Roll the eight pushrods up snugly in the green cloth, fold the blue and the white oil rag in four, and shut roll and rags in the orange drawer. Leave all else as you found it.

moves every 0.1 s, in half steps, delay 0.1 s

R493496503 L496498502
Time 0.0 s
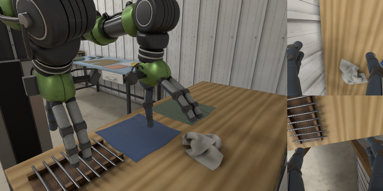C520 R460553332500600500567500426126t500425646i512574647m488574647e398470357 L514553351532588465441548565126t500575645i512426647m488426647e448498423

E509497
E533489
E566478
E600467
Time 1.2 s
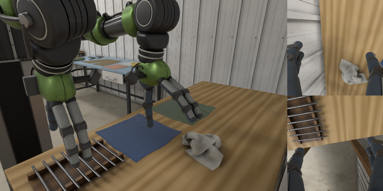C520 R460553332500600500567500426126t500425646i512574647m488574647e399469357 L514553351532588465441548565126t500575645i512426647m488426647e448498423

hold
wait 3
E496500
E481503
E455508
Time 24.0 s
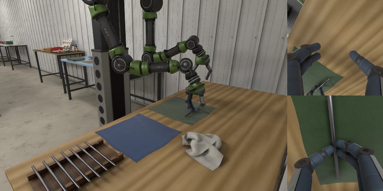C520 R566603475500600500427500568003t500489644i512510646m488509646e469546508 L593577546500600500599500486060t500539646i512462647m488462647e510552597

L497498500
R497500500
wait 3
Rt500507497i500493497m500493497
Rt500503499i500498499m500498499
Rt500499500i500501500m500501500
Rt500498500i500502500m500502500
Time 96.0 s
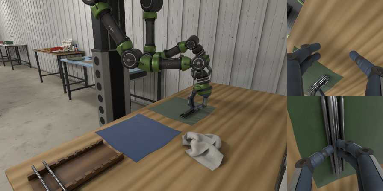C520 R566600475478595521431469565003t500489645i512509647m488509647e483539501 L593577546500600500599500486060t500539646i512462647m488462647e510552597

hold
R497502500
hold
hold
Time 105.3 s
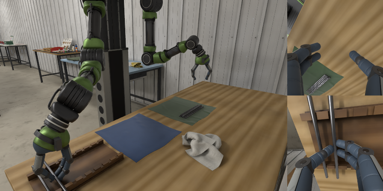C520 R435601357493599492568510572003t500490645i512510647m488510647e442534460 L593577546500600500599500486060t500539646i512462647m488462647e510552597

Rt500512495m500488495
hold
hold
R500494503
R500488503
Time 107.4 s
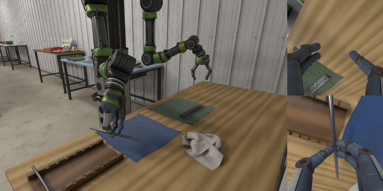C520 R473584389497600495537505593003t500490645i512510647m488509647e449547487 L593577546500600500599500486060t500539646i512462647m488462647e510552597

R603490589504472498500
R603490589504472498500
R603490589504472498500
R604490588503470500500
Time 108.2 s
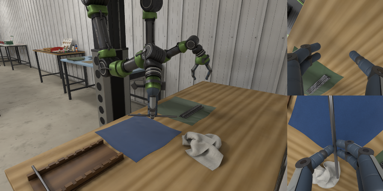C520 R509581419499600498503502600003t500490645i512510647m488509647e453549498 L593577546500600500599500486060t500539646i512462647m488462647e510552597

R597498594498468496500
R593504597494464495500
R588512600488462493500
R582518604484458491500
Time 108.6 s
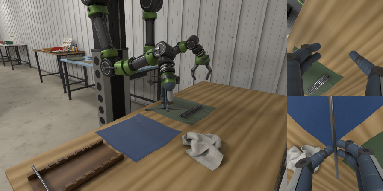C520 R526581434500600497485503599003t500490645i512510647m488509647e456549502 L593577546500600500599500486060t500539646i512462647m488462647e510552597

R580520604483458490500
R577522605483456490500
R577522605483456490500
R576524606481456488500
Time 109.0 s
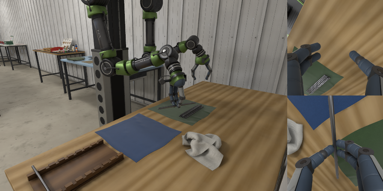C520 R539584450507599488463513592003t500490645i512510647m488509647e453551508 L593577546500600500599500486060t500539646i512462647m488462647e510552597

R577524605481456488500
R574526602483458490500
R566530592486462492500
R559534579488468493500
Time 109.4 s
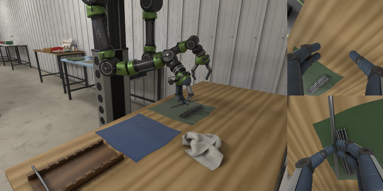C520 R552588466515597481443525579003t500490645i512510647m488509647e451551512 L593577546500600500599500486060t500539646i512462647m488462647e510552597

R546540562492474494500t500511495i500489495m500487494
R534544545495480496500
R521542528
R511534516
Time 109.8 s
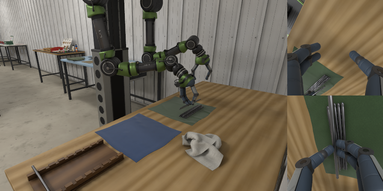C520 R561594477521595478433531567003t500489645i512510646m488509647e452551513 L593577546500600500599500486060t500539646i512462647m488462647e510552597

R504524508
R500516503501498498500
hold
hold
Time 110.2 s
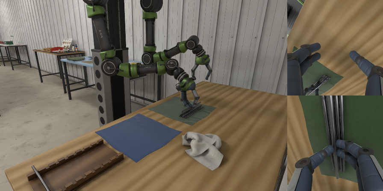C520 R563599479522595478431531565003t500489645i512509646m488509647e452551514 L593577546500600500599500486060t500539646i512462647m488462647e510552597

hold
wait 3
R496498499
hold
hold
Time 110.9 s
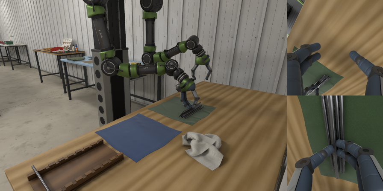C520 R563600479523595479431531565003t500489645i512509646m488509647e452551514 L593577546500600500599500486060t500539646i512462647m488462647e510552597

R497500500
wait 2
R497500500
R498504499
R498506499
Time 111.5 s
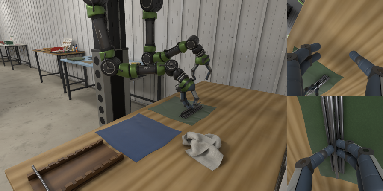C520 R562600479523595479431531565003t500489645i512509646m488509647e452551514 L593577546500600500599500486060t500539646i512462647m488462647e510552597

R498506499
hold
hold
hold
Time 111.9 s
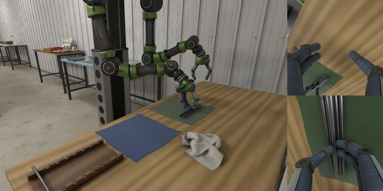C520 R562601479523595479431531565003t500489645i512509646m488509647e452551513 L593577546500600500599500486060t500539646i512462647m488462647e510552597

R499500502t500508497i500492497m500491496
Rt500503499i500497499m500497499
Rt500499500i500501500m500501500
Rt500498500i500502500m500502500
Rt500497500i500504500m500504500
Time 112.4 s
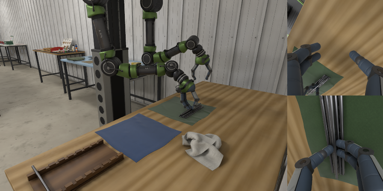C520 R563601479523595479431531565005t500488646i512510647m488509647e452551513 L593577546500600500599500486060t500539646i512462647m488462647e510552597

hold
Ri500503500m500503500
Ri500503500
Rm500502500
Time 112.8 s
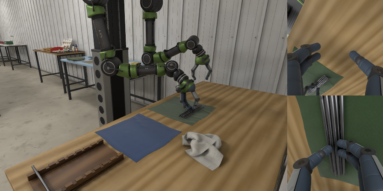C520 R563601479523595479431531565010t500485646i512513646m488512646e452551513 L593577546500600500599500486060t500539646i512462647m488462647e510552597

Rm500502500
Ri500502501
Ri500502501m500502501
Rm500502501
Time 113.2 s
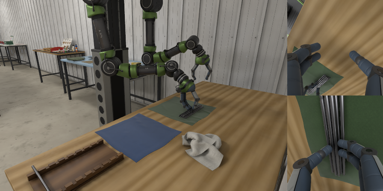C520 R563601479523595479431531565011t500485646i512514646m488513646e452551513 L593577546500600500599500486060t500539646i512462647m488462647e510552597

hold
hold
hold
R497494500i500502501
R498488499m500502501
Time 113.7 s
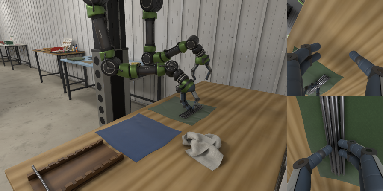C520 R563601479523595479431531565012t500485646i512514646m488514646e452551513 L593577546500600500599500486060t500539646i512462647m488462647e510552597

R495476496502502501500
R494466491504502505500i500500499m500501500
R491458478508506509500i500499500
R485456464515510514500m500499500
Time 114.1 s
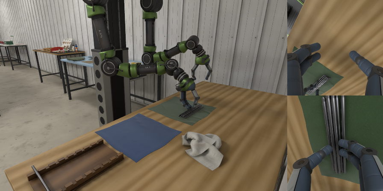C520 R562599478522595479431530566013t500485646i512515647m488515647e452551513 L593577546500600500599500486060t500539646i512462647m488462647e510552597

R478458449523514520500m500499500
R471462438526518525500t500499500
R463466430526522525500
R455470424524526521500
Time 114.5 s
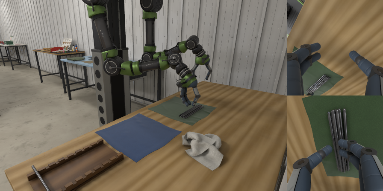C520 R559592471511599489433516573013t500485646i512515647m488514647e457550511 L593577546500600500599500486060t500539646i512462647m488462647e510552597

R439474417516534515500
R426476412511540508500
R415478409505544504500
R409480407503546502500
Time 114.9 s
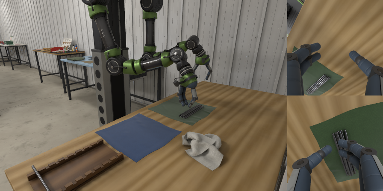C520 R551588459501600499446502584013t500484646i512515647m488514647e461548506 L593577546500600500599500486060t500539646i512462647m488462647e510552597

R409482405500548503500
R409482405499550502500
R409484405499548502500
R408484406497548500500
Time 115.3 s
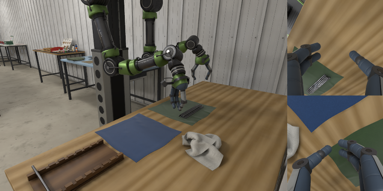C520 R536585443500600500470500595013t500484646i512515647m488514647e458549503 L593577546500600500599500486060t500539646i512462647m488462647e510552597

R405488407497544500500
R403490410497540500500
R399496412497534500500
R395500414497532500500
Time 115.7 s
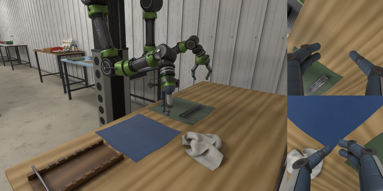C520 R521583428500600500495501600013t500484646i512515647m488514647e456549500 L593577546500600500599500486060t500539646i512462647m488462647e510552597

R395504414496528502500
R393506416496528502500
R393506416496526502500
R393504416496526502500
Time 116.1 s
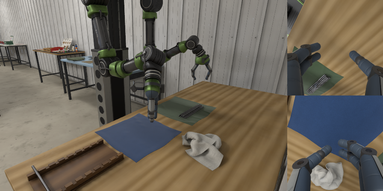C520 R505584414500600498512502599013t500484646i512515647m488514647e453549496 L593577546500600500599500486060t500539646i512462647m488462647e510552597

R393504416496526502500
R393504416496526502500
R393506416496526502500
R393506416496526502500
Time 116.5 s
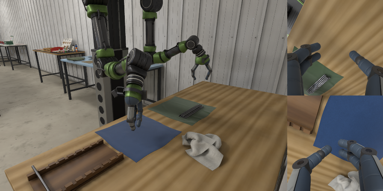C520 R488585400499600497526503596013t500484646i512515647m488514647e451548492 L593577546500600500599500486060t500539646i512462647m488462647e510552597

R395506414496526502500
R393504416496526502500
R392504414496526502500
R393504416496526502500
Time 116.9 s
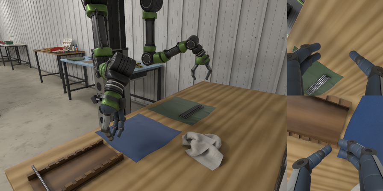C520 R471586386498600496540505592013t500484646i512515647m488514647e449546484 L593577546500600500599500486060t500539646i512462647m488462647e510552597

R393504416496526502500
R393504416496526502500
R395506417496526502500
R397508421496526502500
